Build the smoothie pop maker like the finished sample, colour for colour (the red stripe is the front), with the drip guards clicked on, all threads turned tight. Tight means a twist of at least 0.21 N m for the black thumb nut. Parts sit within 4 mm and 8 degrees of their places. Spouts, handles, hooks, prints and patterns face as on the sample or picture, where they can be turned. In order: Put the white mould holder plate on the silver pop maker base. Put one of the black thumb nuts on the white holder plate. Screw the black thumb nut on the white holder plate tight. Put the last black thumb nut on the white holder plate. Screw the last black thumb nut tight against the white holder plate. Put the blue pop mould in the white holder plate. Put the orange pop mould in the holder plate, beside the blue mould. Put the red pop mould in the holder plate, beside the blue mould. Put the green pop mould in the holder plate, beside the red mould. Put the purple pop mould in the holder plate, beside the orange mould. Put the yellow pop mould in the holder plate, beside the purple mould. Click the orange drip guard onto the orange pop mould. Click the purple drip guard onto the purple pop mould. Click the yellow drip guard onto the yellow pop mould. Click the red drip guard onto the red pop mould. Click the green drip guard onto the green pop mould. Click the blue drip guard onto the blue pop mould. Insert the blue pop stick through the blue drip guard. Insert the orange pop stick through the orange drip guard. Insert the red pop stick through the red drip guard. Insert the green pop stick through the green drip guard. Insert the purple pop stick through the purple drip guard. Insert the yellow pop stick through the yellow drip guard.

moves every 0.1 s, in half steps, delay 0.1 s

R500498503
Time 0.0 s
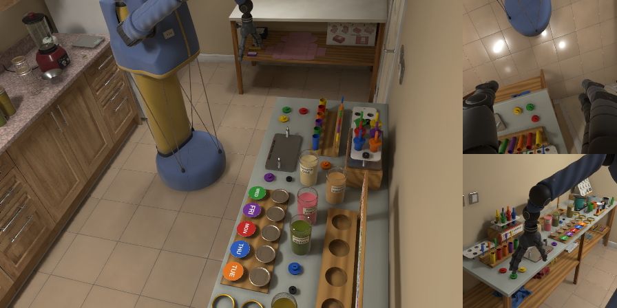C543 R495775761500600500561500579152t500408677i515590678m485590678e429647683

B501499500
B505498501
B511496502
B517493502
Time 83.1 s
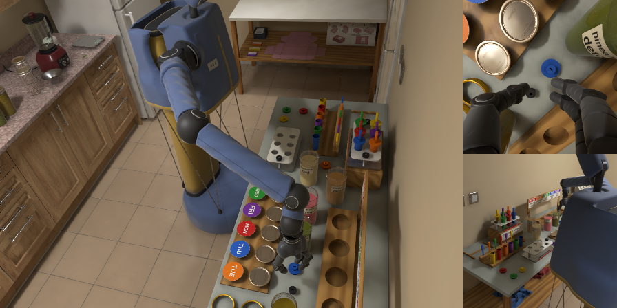C543 R520828440500600500593500538038t500469676i515530678m485530678e442710510

B507472503
R501488509 B505480502
hold
hold
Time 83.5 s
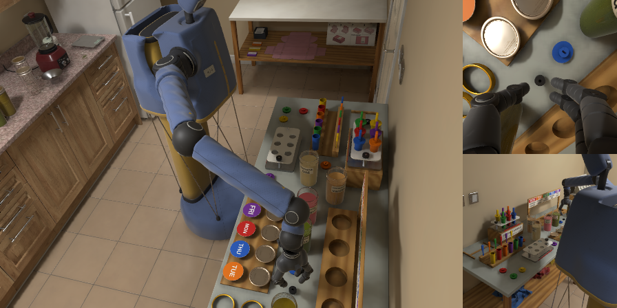C543 R519828430500600501592500538038t500469676i515530678m485530678e440709502

hold
hold
hold
hold
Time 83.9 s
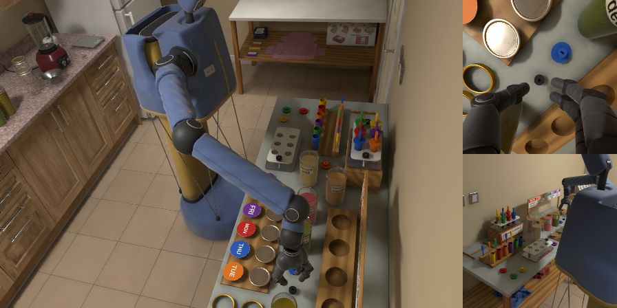C543 R519828431500600500592500538038t500469676i515530678m485530678e440709502

hold
hold
R499494506 E502502
E513515
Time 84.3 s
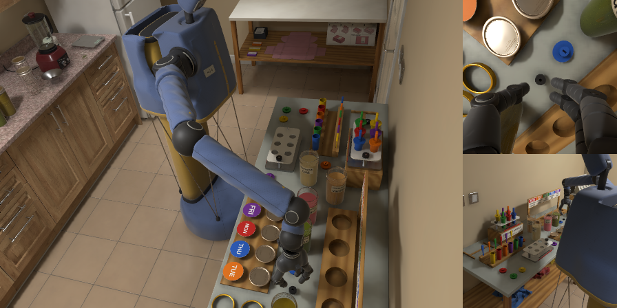C543 R519828430500600500592500538038t500469676i515530678m485530678e440709502

E530533
E541546
E536540
hold
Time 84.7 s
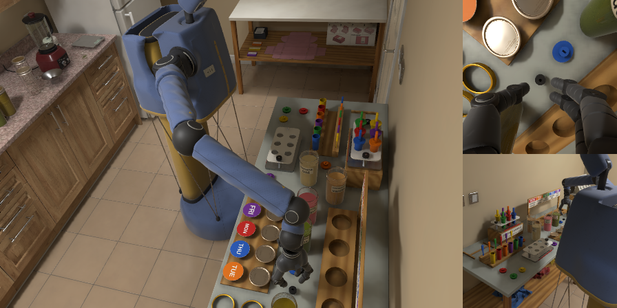C543 R519828430500600500592500538038t500469676i515530678m485530678e440709502

hold
hold
hold
hold
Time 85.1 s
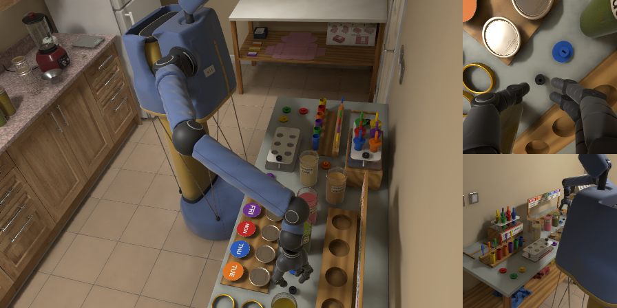C543 R519828430500600500592500538038t500469676i515530678m485530678e440709502

hold
R499504503
R498514501
R498530501
R500544500
R501552502e522560501
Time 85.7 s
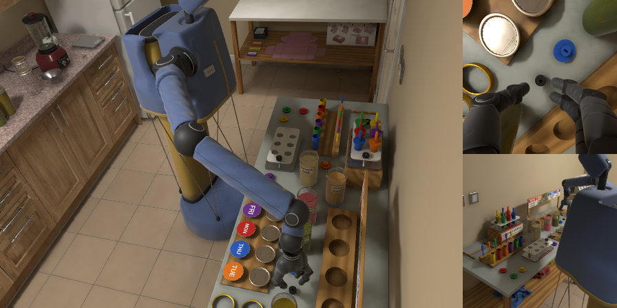C543 R519833430500600501592500538038t500469676i515530678m485530678e442713502

R501548502
R496536502
R499518503
R500506504
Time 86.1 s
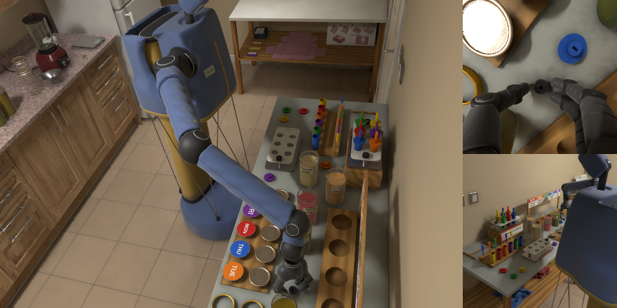C543 R519843429500600501592500538038t500469676i515530678m485530678e443720502

hold
hold
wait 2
Rt500508500i500492500m500492500
Rt500512500i500488500m500488500
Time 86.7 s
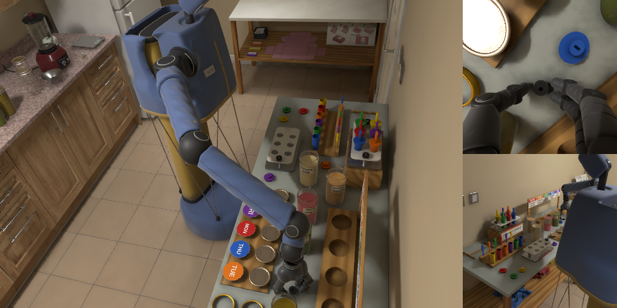C543 R519844429500600500592500538031t500473677i515526678m485527678e443721502

Rt500512500i500488500m500488500
Rt500510500i500489500m500489500
Rt500503499i500498499m500499499
Rt500508496i500494497m500495497
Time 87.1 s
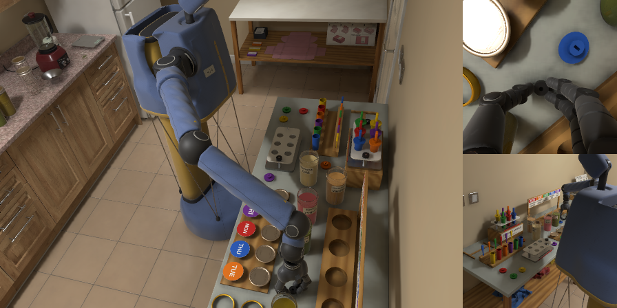C543 R519844429500600500592500538020t500478678i515521679m485521679e443721502

Rt500514493i500490495m500491495
hold
R498490505t500515494i500487495m500489496
R498480505500498500500t500514495i500487496
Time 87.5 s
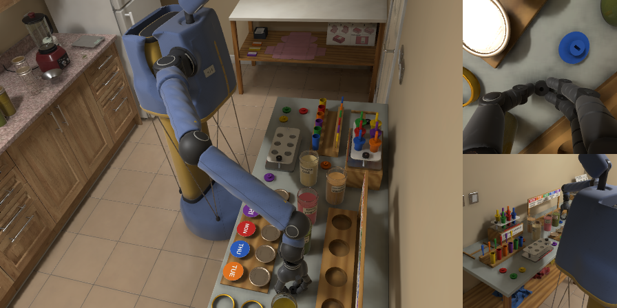C543 R519844429500600500592500538018t500480676i515521678m485520678e443720502

R497462503500496500500
R499444503500492500500
R499422503500484500500
R499404503500478500500
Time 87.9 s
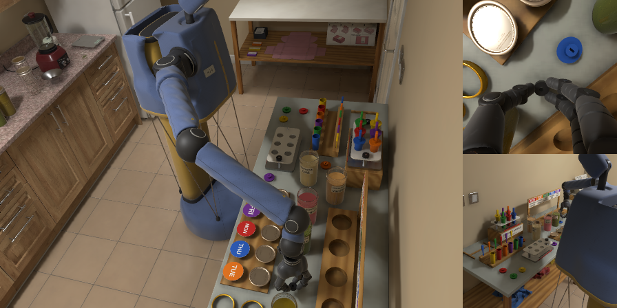C543 R519833429500600500590500545018t500480676i515521678m485520678e441714502

R499392503500474500500
R498386505500472500500e513444510
R499386513500470500500e511440510
R502388523501470502500e506444513
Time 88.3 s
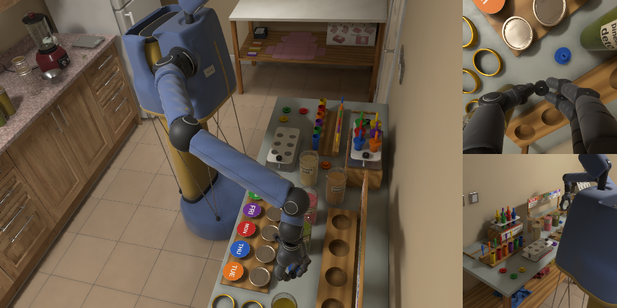C543 R519810430501600500579500562018t500480676i515521678m485520678e437700503

R502400543501470502500e493446510
R506414567501472502500
R507434589501472502500
R510458601501470502500
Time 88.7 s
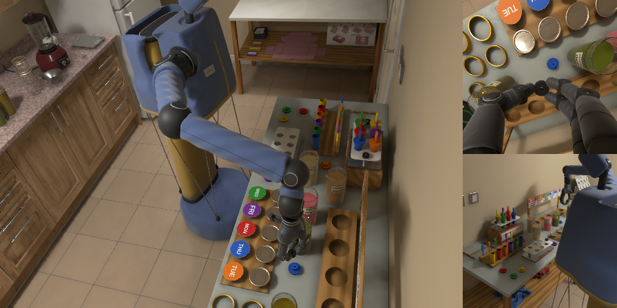C543 R520791445500600499561501579018t500480676i515521678m485520678e429688504

R509482610503470501500
R511496613502470499500e473490499
R511504613502472499500e478492499
R512504615503470501500
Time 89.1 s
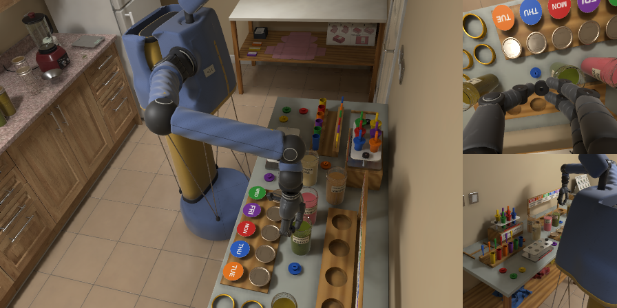C543 R522791465500600499545501589018t500480676i515521678m485520678e421684503

R511506618503470501500
R510506616502470499500
R509506614502472499500e498498501
R511506613503472501500e508494503
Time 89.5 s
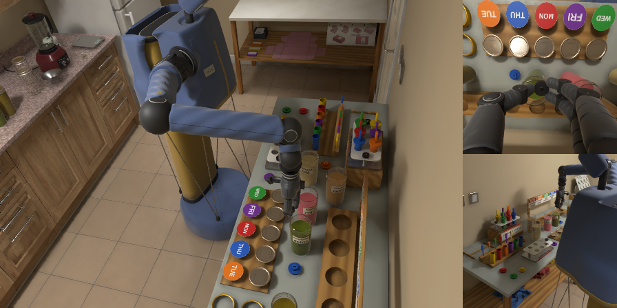C543 R525792492500600499522501597018t500480676i515521678m485520678e418683503

R512506617503470501500e514496502
R512506615504470500500e516500502
R511506613503470501500e521498504
R511506613502470499500e527496506
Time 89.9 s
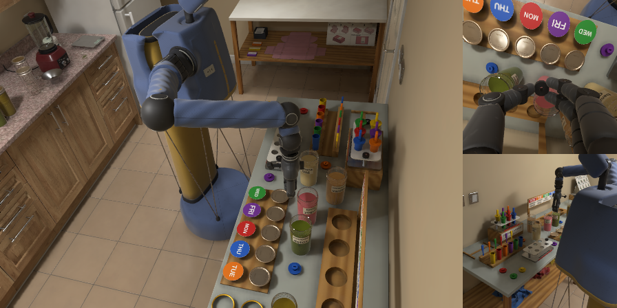C543 R527794512500600499503501600018t500480676i515521678m485520678e422681505

R512506615502472499500
R511506613502472499500
R509506614503470501500e541496508
R509506614503470501500e544492511
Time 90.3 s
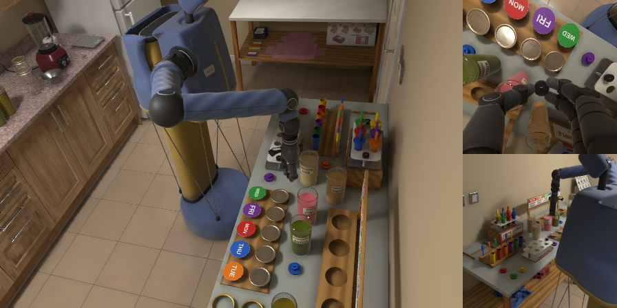C543 R529796536500600499481501598018t500480676i515521678m485520678e429679506

R512504615502470499500e550492515
R511504613502472499500e553494516
R510504612503472501500e556494517
R510504612503470501500e562494521
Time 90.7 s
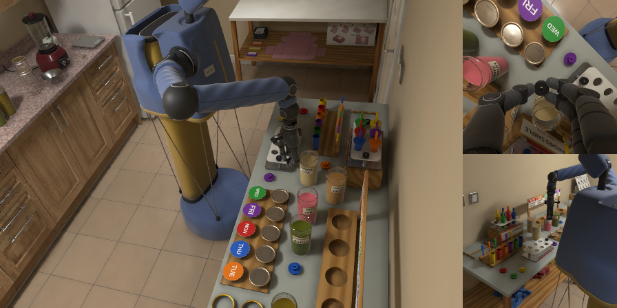C543 R531797559500600499461500592018t500480676i515521678m485520678e441676511

R510506612502470499500e563492524
R511506613502470499500
R509504614502472499500
R508504612502472499500
